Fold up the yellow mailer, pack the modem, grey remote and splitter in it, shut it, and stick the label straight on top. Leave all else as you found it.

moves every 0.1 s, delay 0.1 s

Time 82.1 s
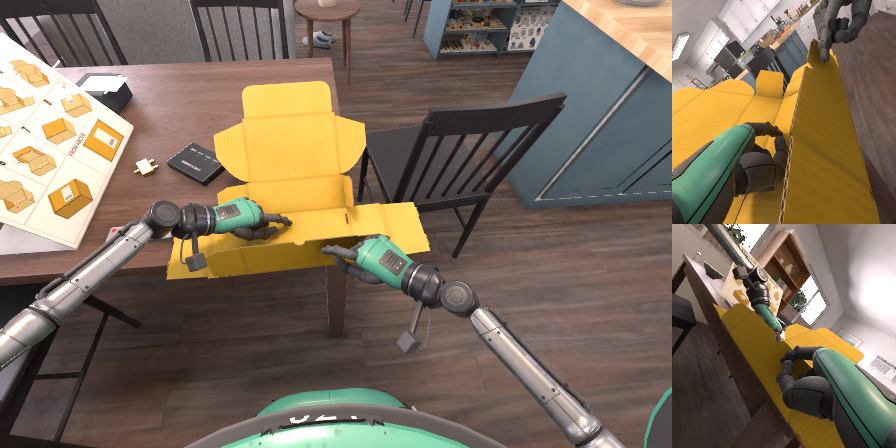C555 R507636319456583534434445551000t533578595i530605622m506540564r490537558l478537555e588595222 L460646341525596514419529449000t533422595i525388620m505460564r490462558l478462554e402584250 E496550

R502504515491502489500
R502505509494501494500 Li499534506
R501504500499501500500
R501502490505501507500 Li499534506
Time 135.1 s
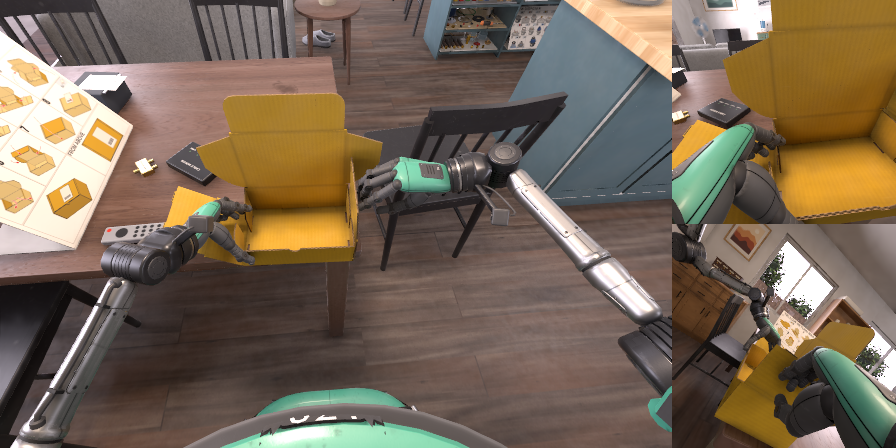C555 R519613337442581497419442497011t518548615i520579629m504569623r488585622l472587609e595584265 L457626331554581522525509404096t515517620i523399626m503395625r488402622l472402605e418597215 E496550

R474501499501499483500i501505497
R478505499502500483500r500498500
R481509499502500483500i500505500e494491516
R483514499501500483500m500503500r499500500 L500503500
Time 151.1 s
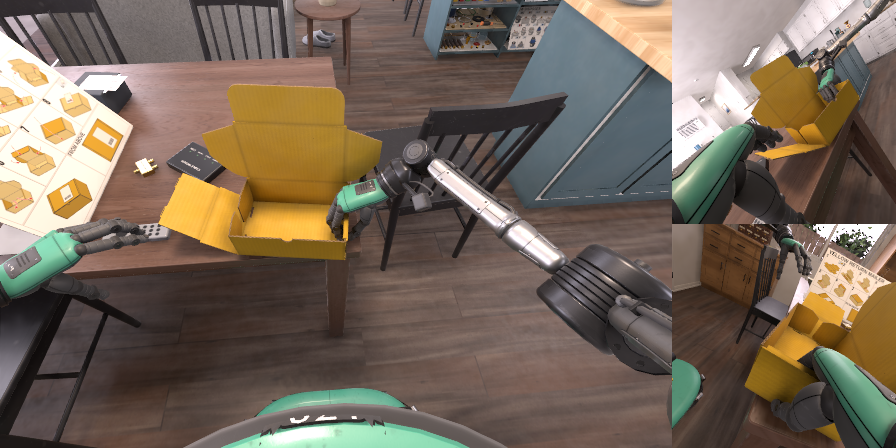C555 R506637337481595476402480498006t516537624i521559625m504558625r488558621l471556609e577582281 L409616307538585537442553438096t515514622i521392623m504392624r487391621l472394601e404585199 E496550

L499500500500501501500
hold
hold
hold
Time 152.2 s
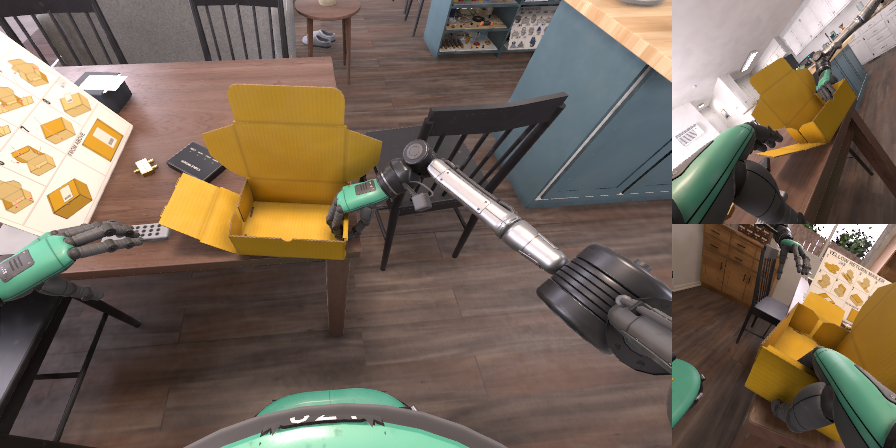C555 R506638337481595476402480498006t517537624i521559625m504558625r488558621l471556609e577582281 L408616306537585537441553439096t515514622i521392623m504392624r487391621l472394601e404585199 E496550

R501505499499498500500t504529486i499484494m500492497r500497499
R501505498498496500500i499484493
R502506497497496500500i500483493
R502506496497495500500i500483493
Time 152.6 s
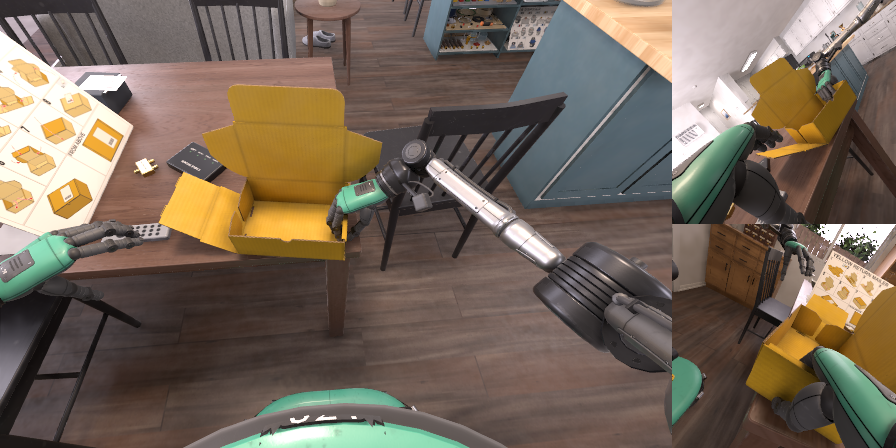C555 R506638338482596477402480495003t517540623i520559626m504557625r488556621l471555610e576582281 L408616306537585537441553439096t515514622i521392623m504392624r487391621l472394601e404585200 E496550

R503507495498495499500t504526487m501492496l500499500
R503507494497495499500
R503507494497494499500i499482492l501500499
R503507494497494499500
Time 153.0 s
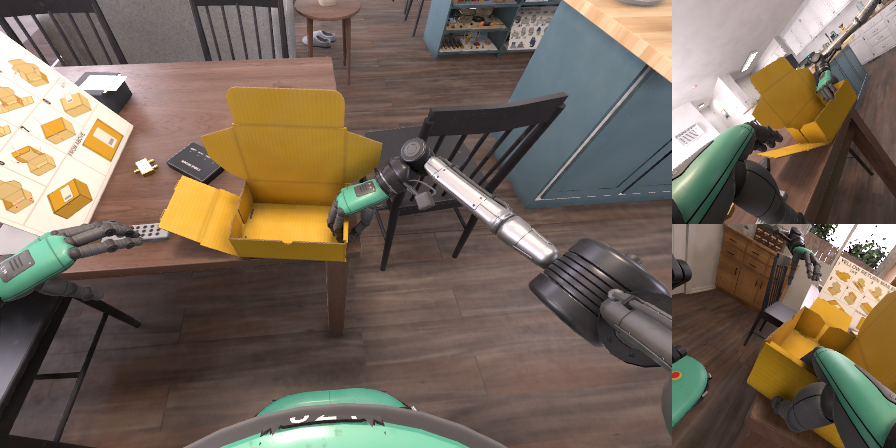C555 R506638337483595476403479487002t518540623i520559626m504557625r488556620l471554610e575581283 L408616306537585537441553439096t515514622i521392623m504392624r487391621l472394601e404585199 E496550

R502507495497496499500
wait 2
R502507496
R502507496498499498500
Rt502525488i501481493m500493497r500499500 Lt500499501i500501501m500501501r500501500
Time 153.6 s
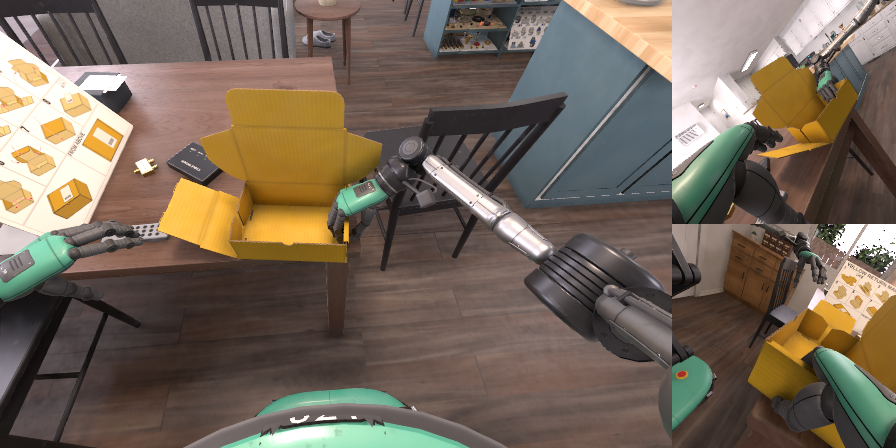C555 R507638336483595474404479484002t518541623i519560625m504557624r488555620l472554609e573580284 L408616306537585537441553439096t515514622i521392623m504392624r487391621l472394601e404585199 E496550

Ll500501500
Li500502501m500502501r500501501l500501501
Lr500501501
hold
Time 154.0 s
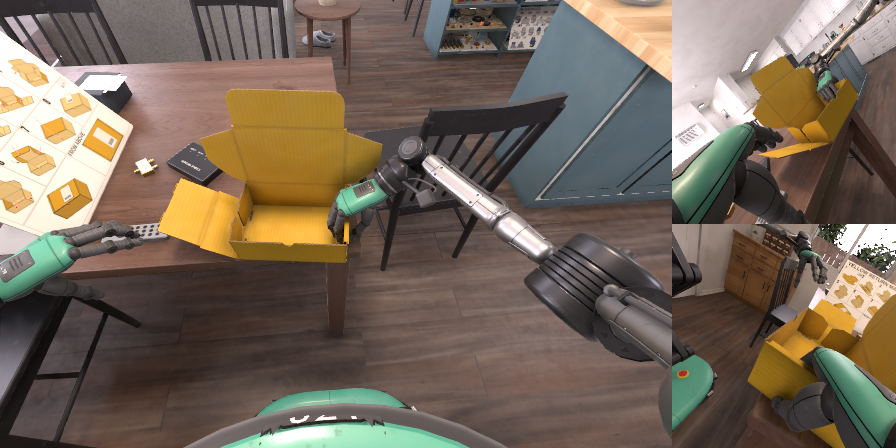C555 R507638336484595475404479483002t518541623i521560626m504557624r488555620l472554609e573580284 L408616306537585537441553439096t515513623i521393624m504393625r487392621l473396602e404585199 E496550

hold
hold
R502507493t502527486i499479491m501492496r500498499 L500507495503500497500t500494502i500503501m500504500r500504500l500503502
R502507490t502529485i499478491 L501513489506501494500i500505501m500505500r500505500l500504502
R503507487 L501515486507501493500m500505500r500505500
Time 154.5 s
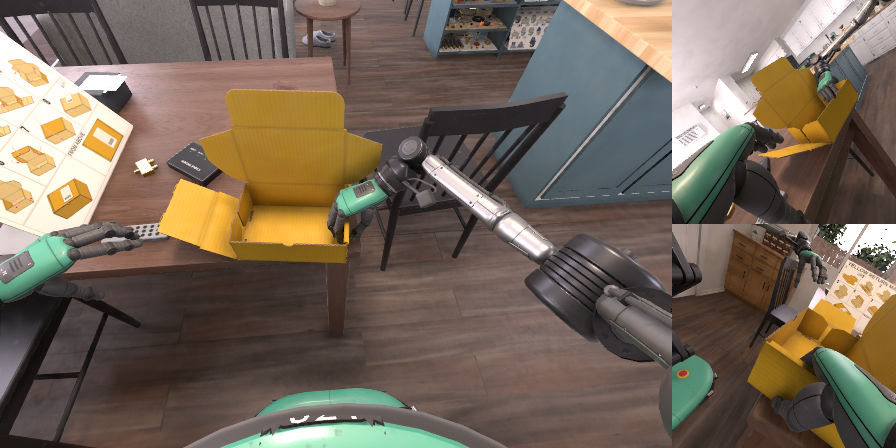C555 R507638336484595475404480483002t518541623i521560626m504557624r488555620l472554609e574581283 L408616306538584538441553440096t515512623i521394624m504394625r487393622l472395602e405586199 E496550

R503506487t501530484r500499500 L501514486507501493500t500494501i500502501m501500500l500502501
R502506488 L501515487507501493500t500487502i500505502m500502500
R501506488 L501515489507502493500t500499500i500503500m500501500l500499500
R501506489 L501516491507502493500t499505499i500500499l500500501
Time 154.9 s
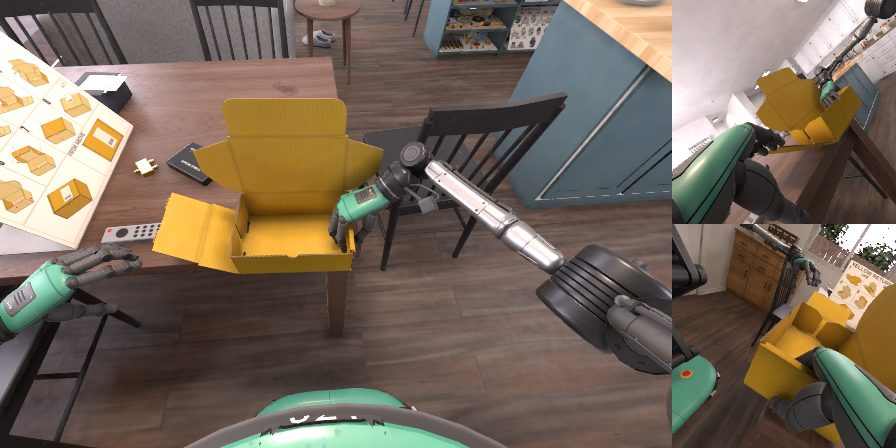C555 R507638332485596475403480483002t520539623i528557625m505556624r488554620l472554609e577582281 L409623300548574547447567448088t516502626i521400626m504398625r487399622l472400604e412590198 E496550

R501507491t499532483i492480490m500494497 L501518493506501492500
R501509494 L501521499506500493500t500504499i500494498
R501511495 L502524505506500493500l500501501
R501514497t501531484i497481492m500493497 L502525510506500494500
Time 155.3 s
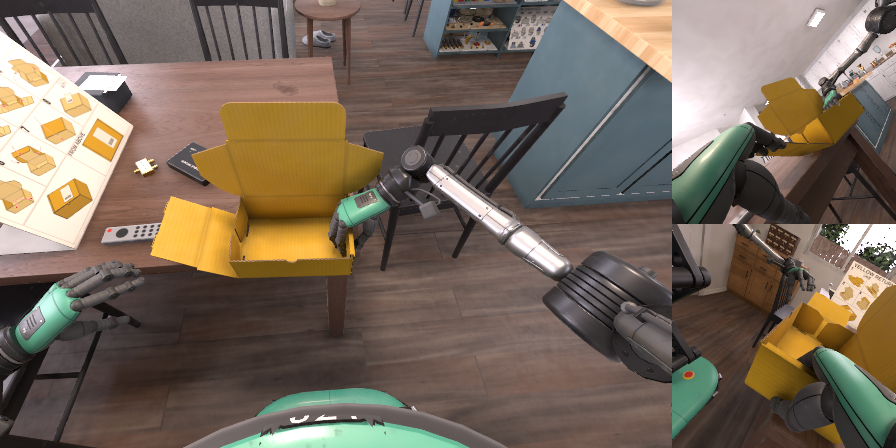C555 R507638330485596475404480483002t519539623i522558625m505556624r488554620l472554609e579583279 L409631297556563554455578456090t515506625i521404627m504400625r487399622l472400604e416594202 E496550

R501516497 L501523512505499495500l500500501
L501514509l500499500
L500506505500500499500
L500501502
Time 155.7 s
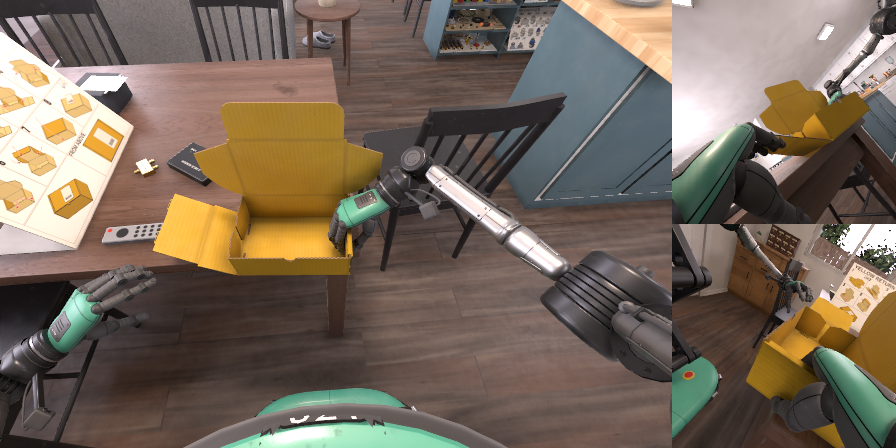C555 R507639330485596475404480482002t519540623i518558625m505556624r488554620l472554609e578583280 L410639301560554559461584462091t515507624i521403627m504400625r487399622l472401605e417597213 E496550

hold
L501501503t500497500m500503500r500502500
L508507511501498499500t500496500i500498499m500504500r500504500l500501501
L516512521502497498500i500498499
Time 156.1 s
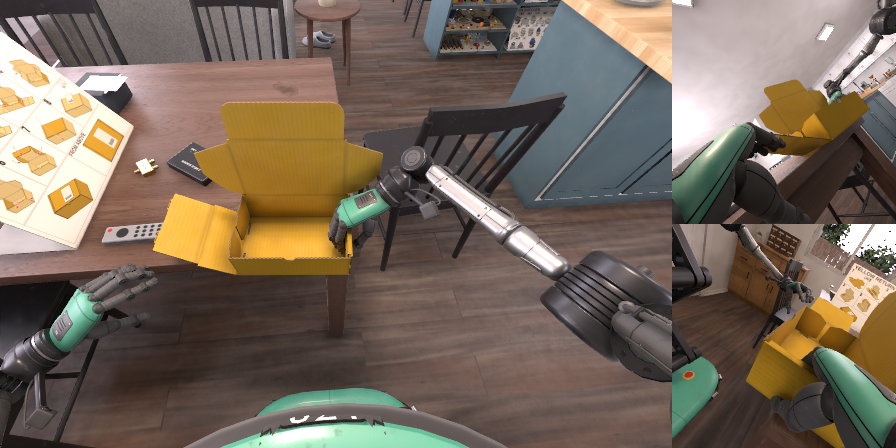C555 R507639330484596475404480482002t519540623i518558625m505556624r488554620l472554609e578583280 L410640301560554558461584462090t515507624i521403627m504400625r487399622l472400604e417597213 E496550

L519509531502499498500l500502501
L518500537501502499500t500497500i500499498m500503500r500504500l500504502
L514486529498507502500t500495500i501502498m500505500r500505500l500505502e493498514
L509474517496511505500t500493500i500494498m500507500r500507500l500506503
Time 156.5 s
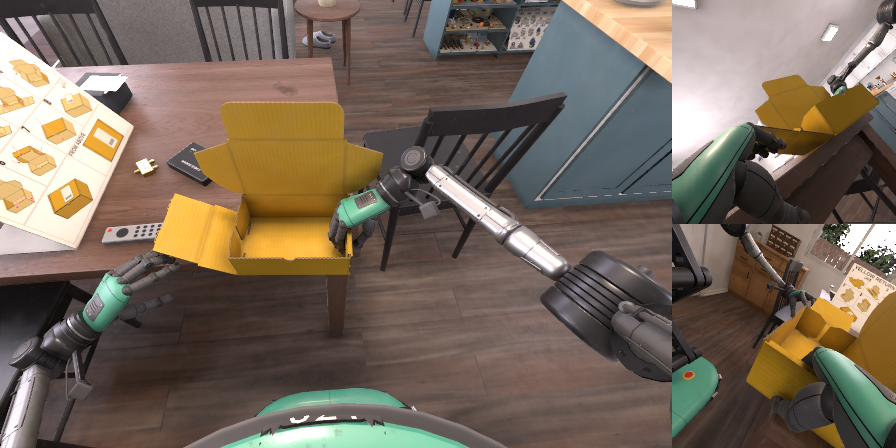C555 R507638330484596475404480482002t519540623i518558625m505556624r488554620l472554609e578583280 L417642313561551561464586464083t515502624i521404627m504404625r487404622l472403606e420599222 E496550

L506469511495513506500t500489500i500490499m500511500r500510500l500510502
L507470510495514506500t500497500i500501500m500501500r500504500l500503501
L508475512495515506500t501485500i500516501m500502500r500502500l501500500
L509479514496516506500t501477498i500521500m500504499r500501500l500497499
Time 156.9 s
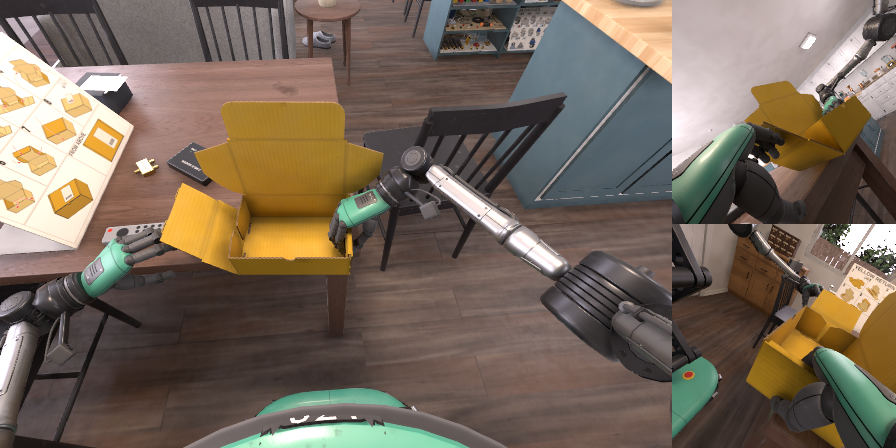C555 R507638330484596475404480482002t519540623i518558625m505556624r488554620l472554609e578583280 L422630318566560545451580466071t515492625i521400626m504413625r488413622l473415610e414596224 E496550

L510480514497517507500t502466494i500522499m500510499r500502500l500500499
L511480514497517507500t503464488i500523496m500515498r500507500l500507500
L515481515497517507500t499514502i500501500m500504501r500507500
L520483515497516508500t498526505m500500501
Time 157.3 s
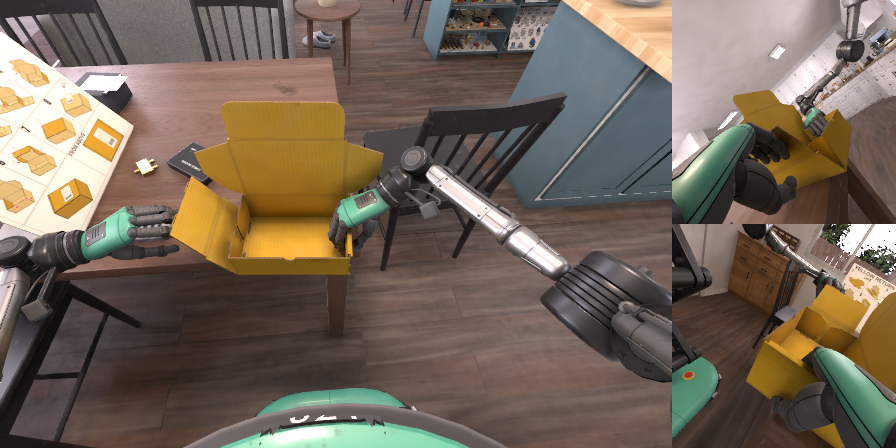C555 R507638330484596475404480482002t519540623i518558625m505556624r488554620l472554609e578583280 L426623322569568527437574475027t517465621i521425625m504420624r488415622l473414609e407592235 E496550

L525486514498515509500m500496502
L528488513498514510500i500496500
L530490510498512512500m500498500
L531493508499509514500m499498500
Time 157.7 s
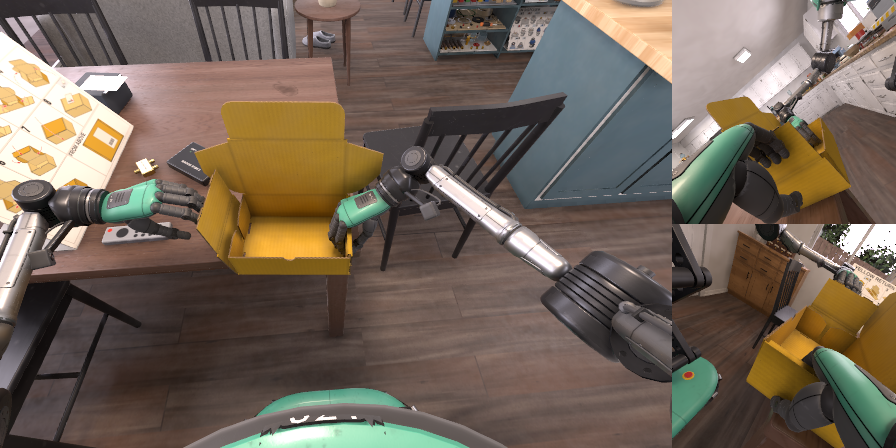C555 R507638330484596475404479482002t519540623i518558625m505556624r488554620l472554609e578583280 L437615327562578506423563491046t515484624i521422626m504422626r488421622l473419610e406588247 E496550

L530497506499505516500
L527501504499502517500
L523505502500500517500m500498500e497497501
L521509502500500518500
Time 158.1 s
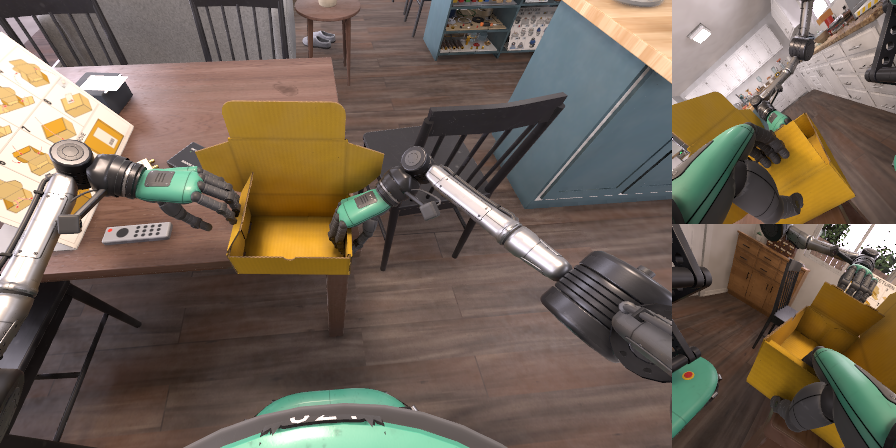C555 R507639330484596475404479482002t519540623i518558625m505556624r488553620l472554609e578583280 L449614329542591500409542498047t515485624i521424625m503422626r488421622l473419610e407587251 E496550

L519514502500500518500
L516517502500500517500i500497500
L509513501500500510500i500497500
hold
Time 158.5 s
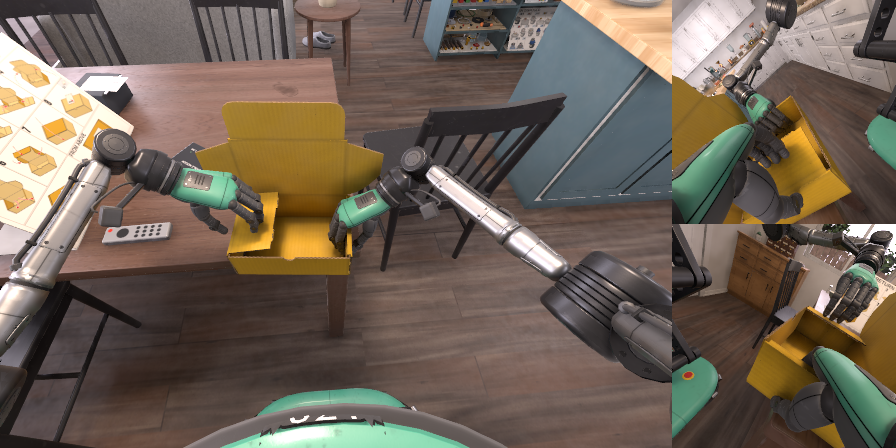C555 R507639330484596475404479482002t519540623i518558625m505556624r488553620l472554609e578583280 L455619329520598500402520498048t515485624i521423625m504422625r488421622l473419610e407586253 E496550

Li500501500
L499501502499500500500i500501500m501499500
hold
hold
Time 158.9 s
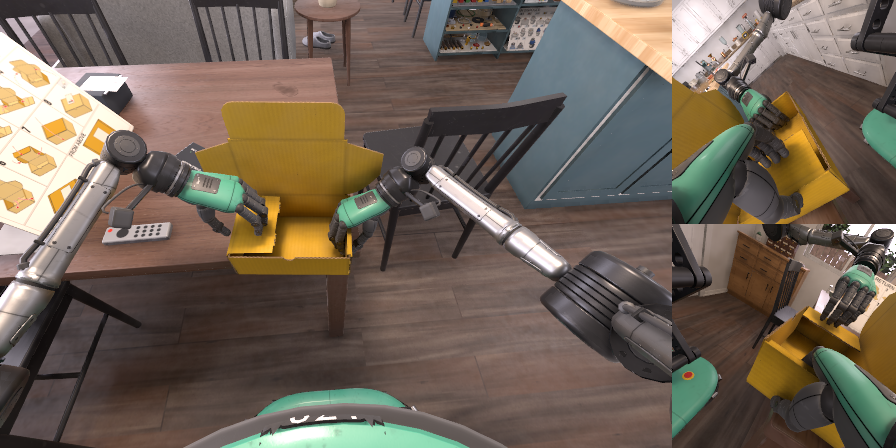C555 R507639330484596475404479482002t519540623i518558625m505556624r488554620l472554609e578583280 L456621329514599500401514498049t515485624i521421625m504421625r488421622l473419610e407586254 E496550

L501510499500501500500m500500501
L501518498
L501520499498501500500
L500518501496501500500r500501500l500501500
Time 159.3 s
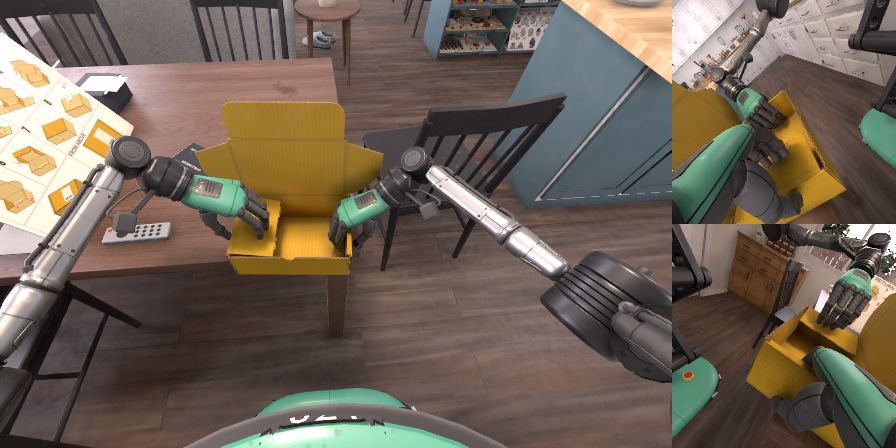C555 R507639330484596475404479482002t519540623i518558625m505556624r488554620l472554609e578583280 L456624328514599499401514499049t515485624i521421625m504421625r488421622l473419610e407587253 E496550

L499516503494501500500t500493500i500503500m500502500r500506500l500506500
L498515503492501499500t500492499m500503499
L498514504491502497500i500503500
L498514503492502496500t500493499i500503499m500503499r500501500l500502500
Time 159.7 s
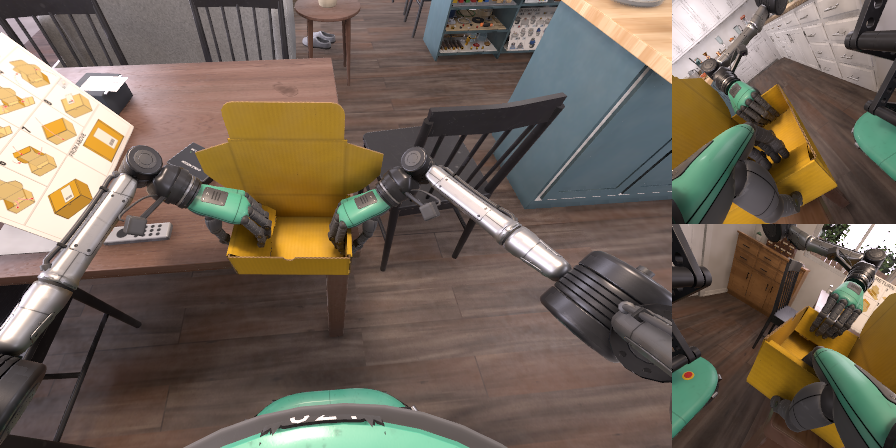C555 R507639330484596475404479482002t519540623i518558625m505556624r488554620l472554609e578583280 L456631328515598491401515499045t515482624i521423625m504422625r488425622l473424610e410587256 E496550

L498513503493501496500t500493500i500503500m500502500r500501500l500502500
L498512503493501497500t500492499i500503500m500502500
L498508502495501499500t500491499i500504500m500503500r500502500l500502500
L497504502t500490499i500505500m500504500r500503499l500502500
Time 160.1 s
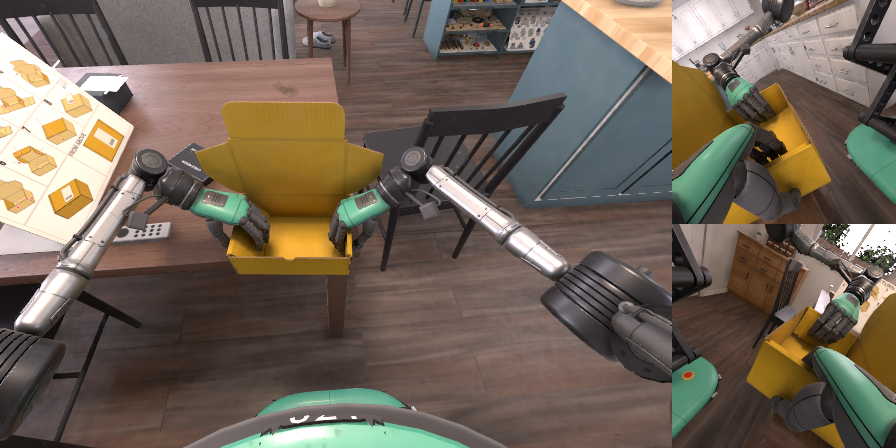C555 R507639330484596475404479482002t519540623i518558625m505556624r488554620l472554609e578583280 L455635328520596480402521500038t515479624i521426625m504425625r488425622l473426610e413586261 E496550

L496502501499500500500t500490498i500505499l500502500
L496502501498500500500t500490498i500507499m500504500r500503499l500503500
L497501502t501490498i500508499m500505499l500503500
L497499502499500500500t501490498i500508499m500505499r500501500
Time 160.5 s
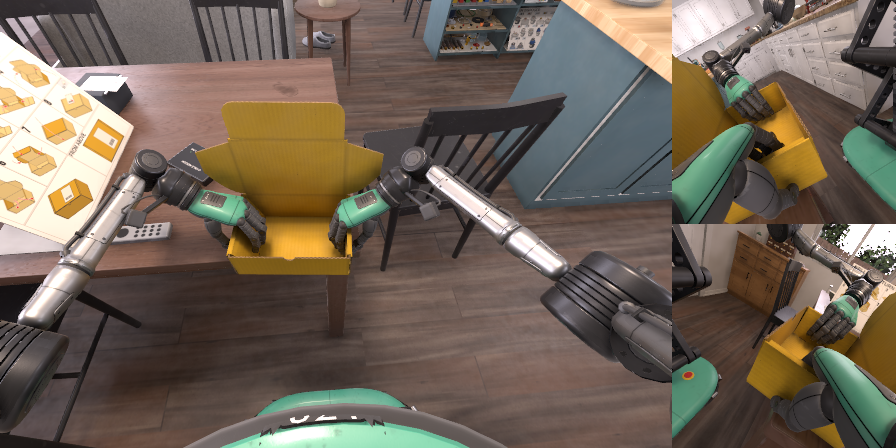C555 R507639330484596475404479482002t519540623i518558625m505556624r488554620l472554609e578583280 L454636328520595477402521499029t515472623i521430625m504428625r488428621l473429610e414585262 E496550

L497498502499500500500t501489498i500508498m500505499l500503500
L497499502t501488497i500509498m500505499
L498500502499500500500t502487496i500511497m500506498r500501500l500503500
Lt502486496i499511497m500507498
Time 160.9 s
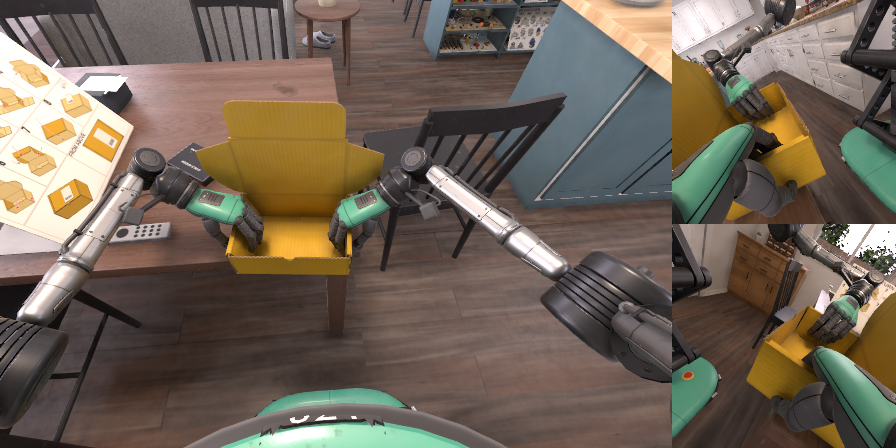C555 R507639330484596475404479482002t519540623i518558625m505556624r488554620l472554609e578583280 L453636328520595476402520499022t515469623i521432625m504431625r488429621l473432610e413585263 E496550

Lt502485496i499512497
Lt502484495i499513497m500507498r500501500l500503499
Lt502482494i500513496m500508498
Lt503481493i500514496r500501500
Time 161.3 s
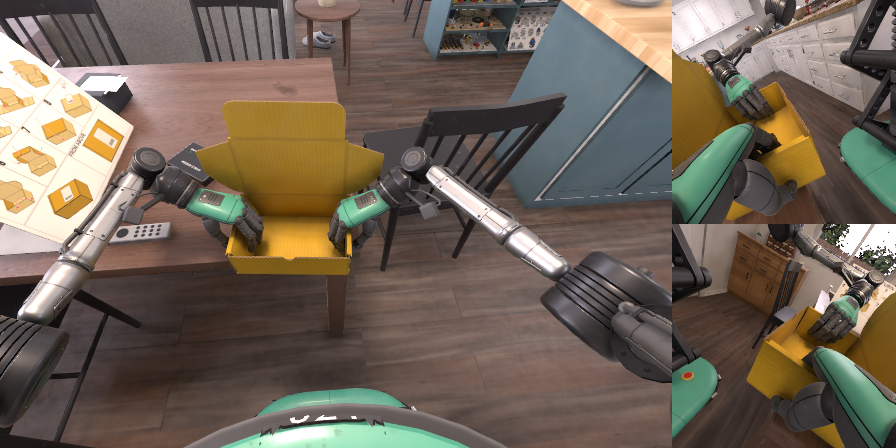C555 R507639330484596475404479482002t519540623i518558625m505556624r488554620l472554609e578583280 L453635328520595476402520499021t515468623i520433625m504432625r488430621l472433610e414584263 E496550

Lt503479493i500515496m501509498r500502500
hold
Lt503477491i499516495m500509497
Lt503475490i499518494m500511496r500502500
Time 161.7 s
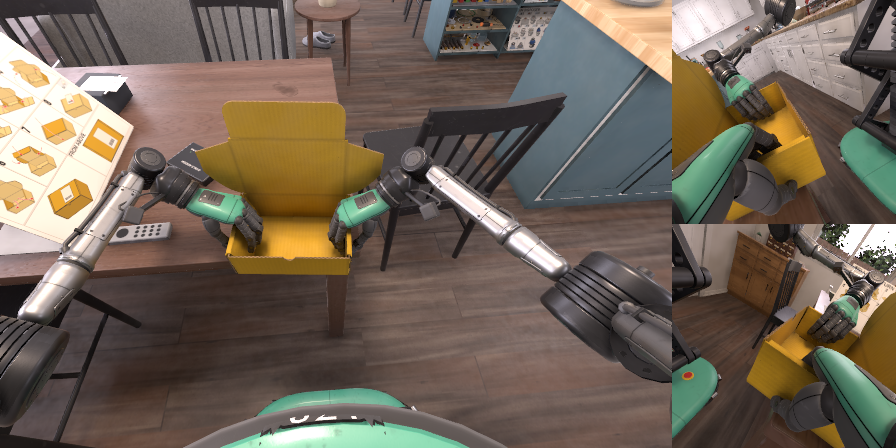C555 R507639330484596475404479482002t519540623i518558625m505556624r488554620l472554609e578583280 L453635328520595476402520499020t515468623i521434625m504433625r488431621l472433609e414584263 E496550

L498500501
L498499502t504473489i500519494r500503500
L497498502
L497498502t504471488i499519493m500510496r500503500
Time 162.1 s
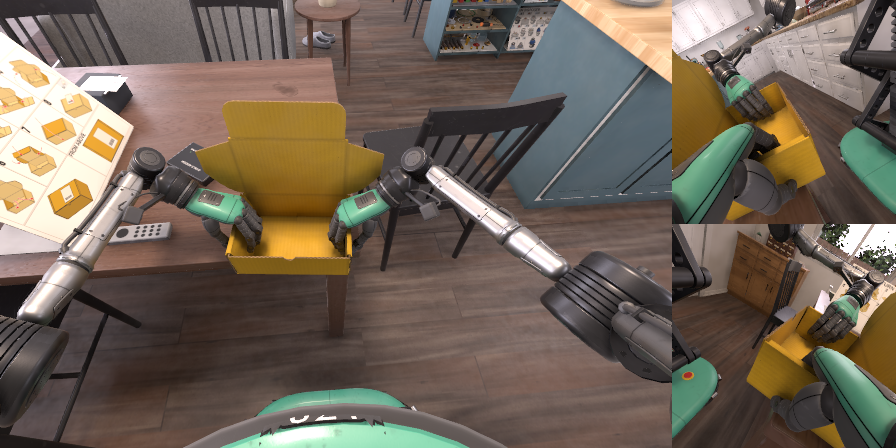C555 R507639330484596475404479482002t519540623i518558625m505556624r488554620l472554609e578583280 L452635328520595476402520499018t515467623i521435625m504434625r488433621l472434609e413584263 E496550

L498498501
L498498501t504471487i499520493m500511497r500503499l500502500
L498498502t505471486i500520493m501511497r500504499l500501500
Lt505470485i500520492l500501500
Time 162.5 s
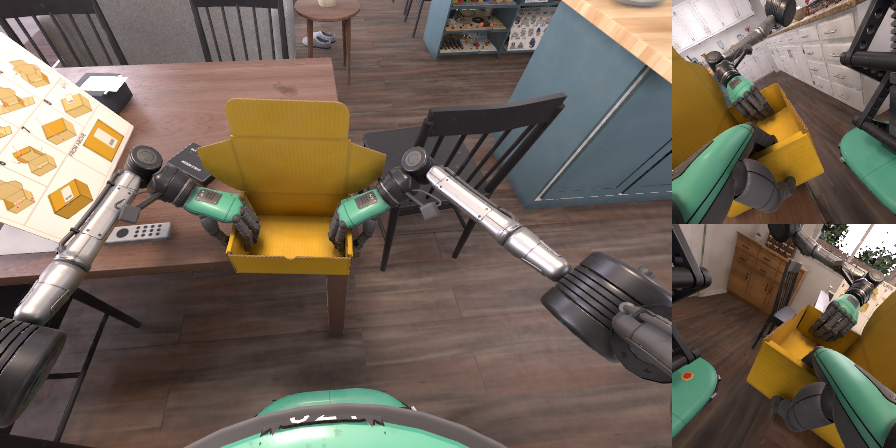C555 R507639330484595475404479482002t519540623i518558625m505556624r488554620l472554609e578583280 L452634328520595476402520499011t515464623i520438625m504437624r488436621l473435609e413584263 E496550

Lt505469484i499520492m501510496l500502500
Lt505468484m500508497r500502500
Lt505467483i497518493
Lt505466482r500502500l500502500
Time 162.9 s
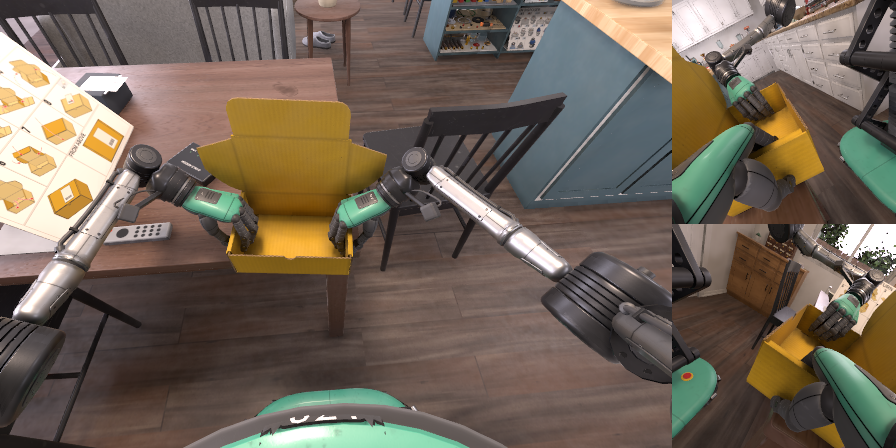C555 R507639330483595475404479482002t519540623i518558625m505556624r488554620l472554609e578583279 L451634328519595476402520500004t516462623i523443624m505443623r488439620l473436609e413584263 E496550

Li498519492m500508497r500502500
hold
hold
L500503502t505471486i504515494m501506498r500501500l501502500
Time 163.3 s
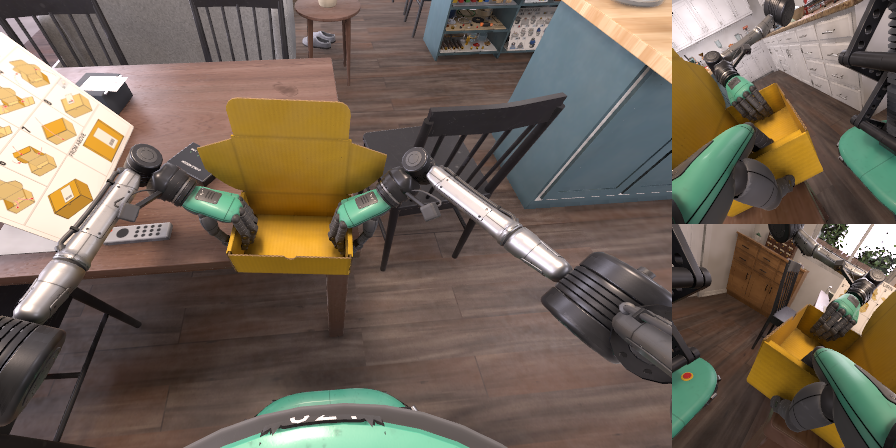C555 R507639330483595475404479482002t519540623i518558625m505556624r488554620l472554609e578583279 L451634328519595475402520500004t514461623i517443624m504443624r488441620l472437609e413584263 E496550

L500510502t505475489i504513495m501505498
L500516502t504478491i503511496m501504499l500501500
L501518501t502481492i500510496m500503499
L501520500499499500500t501483494i499509497l499501500
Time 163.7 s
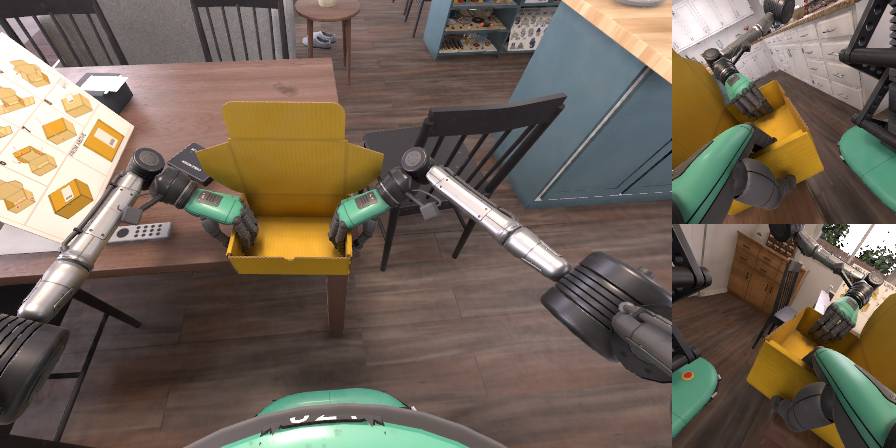C555 R507639330484596475404479482002t519540623i518558625m505556624r488553620l472554609e578583280 L451636329520595476402520500004t516462623i521443624m504443624r488442620l473439609e414584264 E496550

Li499508497l500501500
Lt499484494m500503499
L500516498t499484494
L501517498t499485495i500507498m500502499r500500501
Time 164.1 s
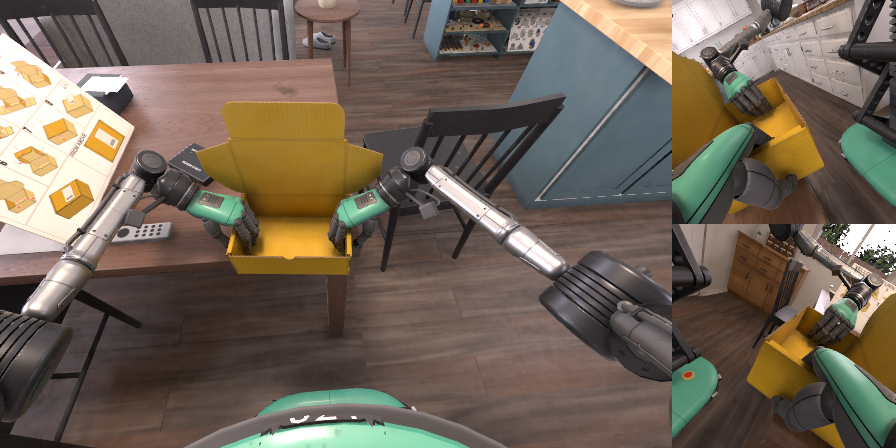C555 R507639331484596475404480482002t519540623i518558625m505556624r488554620l472554609e577583281 L451638330519596478402520501004t518462623i521443624m504443624r488442620l472438609e414584265 E496550

L501517498
L501517498
L500517498
L500517498t498485495r500502500
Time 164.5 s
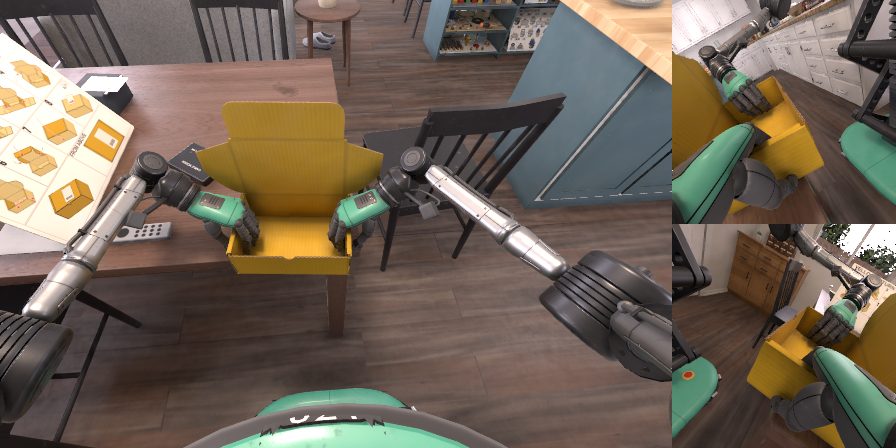C555 R507639331484596475404480482002t519540623i518558625m505556624r488554620l472554609e577583281 L451639330519596478402520501005t519463623i521443625m504443624r488442621l472439609e414584265 E496550

hold
hold
hold
L500515498
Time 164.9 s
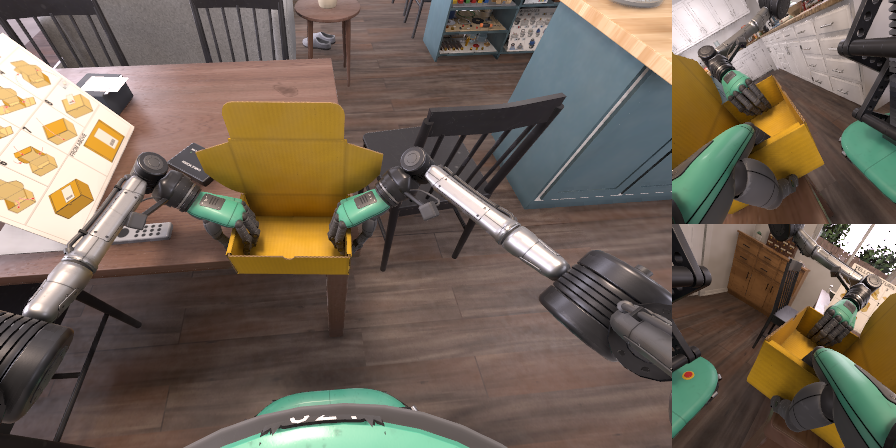C555 R507639331484596475404480482002t519540623i518558625m505556624r488554620l472554609e577583281 L451639330519596479402520501005t519463624i521443625m504443624r488443621l472439609e414584265 E496550

R501515497 Li499506498r500502499
Re502508498 Le501509499
R501514497e504512499 Le499514498
Re505515499 L500514498t498485495e498516498
Re505516499 Le497517498
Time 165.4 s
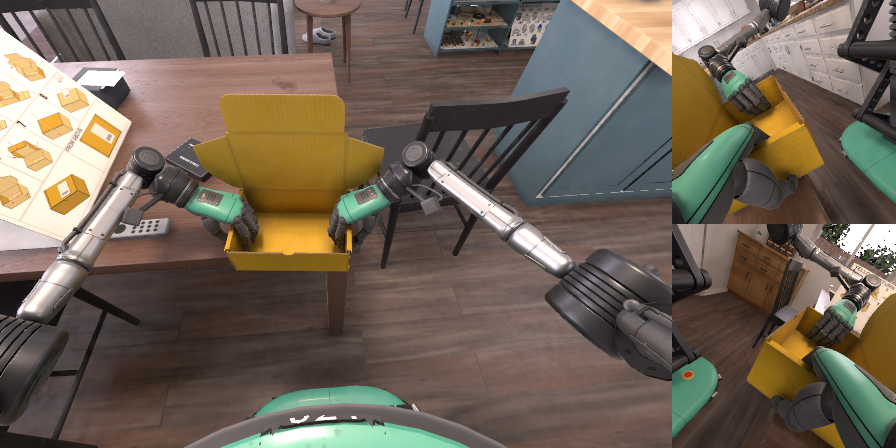C555 R507636329484596475404480482002t519540623i518558625m505556624r488554620l472554609e579582280 L452636329519596479402520501005t519463624i521444625m504443624r487444621l472439609e413584263 E496550

Re506518499 Le496519498
Re507520500 Le496521498
Re508521501 Le495523498
R501513498e508523501 Le495525498
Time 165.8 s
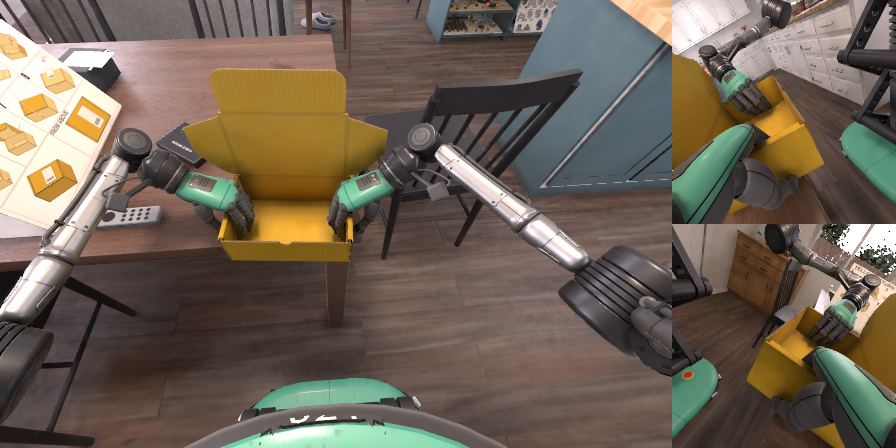C557 R507629327484596475404480482002t519540623i518558625m505556624r488554620l472554609e582581278 L452629326519596479402519501005t518463624i521444625m504443624r487444621l472439609e411584260 E496550

Re508524501 Le495525499
Re508523502 Le495525499
Re507523502 Le495525499
Re507523502 Le496525500
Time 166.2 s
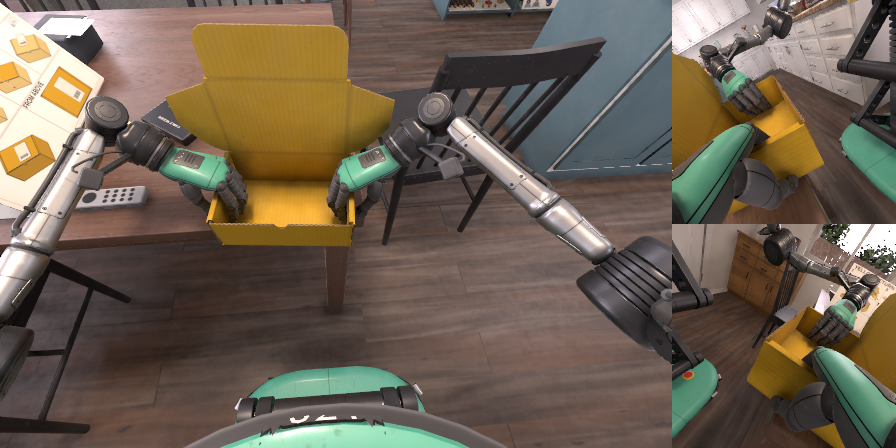C560 R508616322484596475404480482002t519540623i518558625m505556624r488554620l472554609e587578275 L452617321519596479402520502005t518463624i521444625m504443624r487444621l472439609e408581255 E496550

R500514498e506523503 L499514499495498499500e496525500
Re506523503 Le496525500
Re506523503 Le496524501
Re505521502 Le496522500
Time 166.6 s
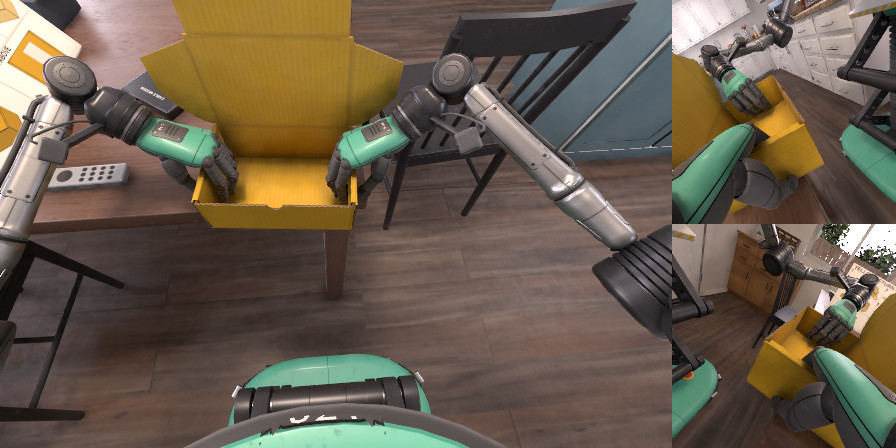C562 R508606317484596475404480482002t519541623i518558625m505556624r488554620l472554609e590576273 L452607317519596479402519502005t518463624i520444625m504443624r487444621l472439609e405581252 E496550

Re504518502 L499515498e497519500
R500515498e503516501 Le499517499
Re502514500 Le500514499
L500516499
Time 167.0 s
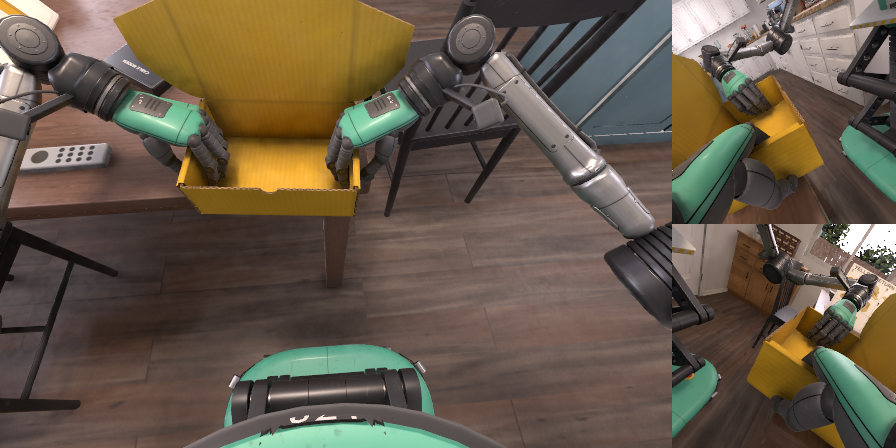C565 R509597313484596475404480482002t519541623i518558625m505556624r488554620l472554609e592573271 L453597312519596479402519502005t518463624i520443625m504443624r487444621l472439609e404578250 E496550

R500516498e502508497 Le500508496
hold
L499517499
L499519499
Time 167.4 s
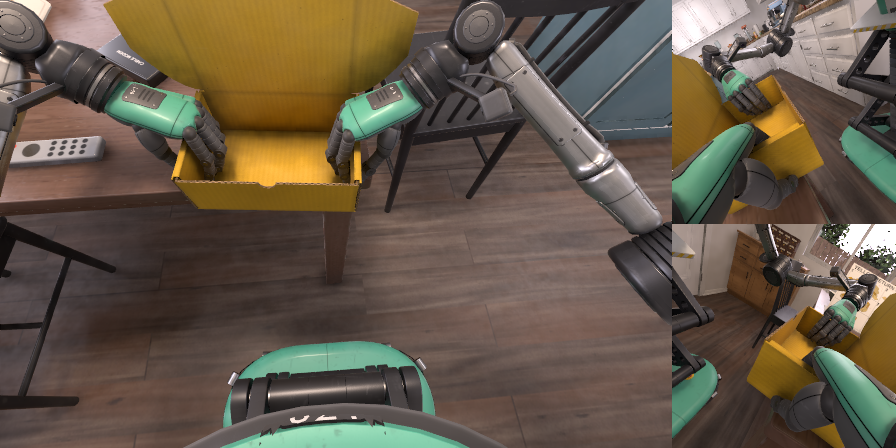C565 R509595312484596475404480482002t519541623i518558625m505556624r488554620l472554609e592573271 L453595311519596479402519502005t518463624i520444625m504443624r487444621l472439609e403578250 E496550

Lr500501500
hold
E504496
E519476
E542447
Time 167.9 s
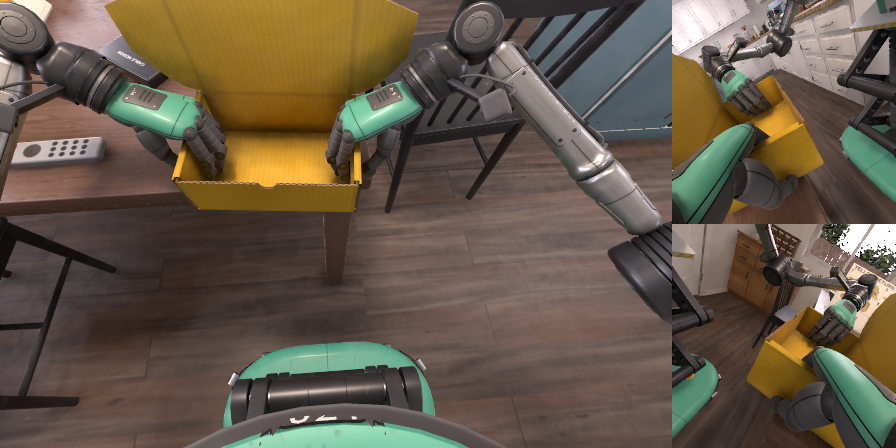C565 R509595312484596475404480482002t519541623i518558625m505556624r488554620l472554609e592573271 L453595312519596479402520502005t518463624i520444625m504443624r487444621l472439609e403578250 E496550

E564418
E574406
E567415
E545443
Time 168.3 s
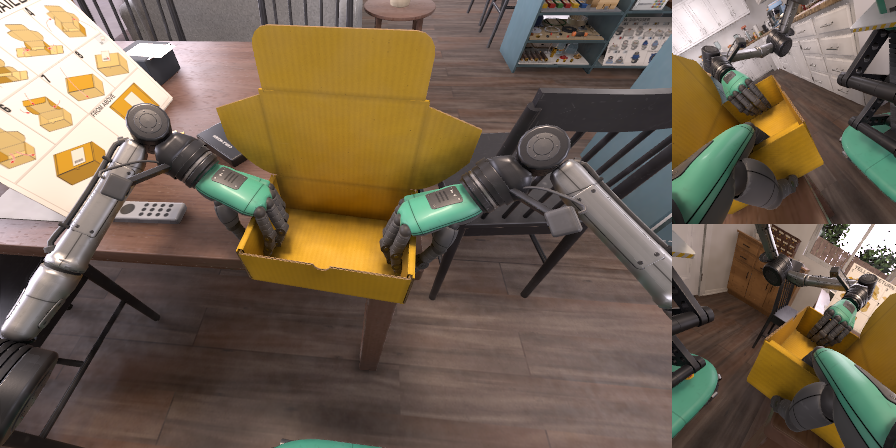C552 R523599306480596479402480499002t519541623i518558625m505556624r488554620l472554609e598578251 L468600315515596476404520519005t518463624i520444625m504443624r487444621l472439609e408583263 E506537

L499519499
hold
hold
hold
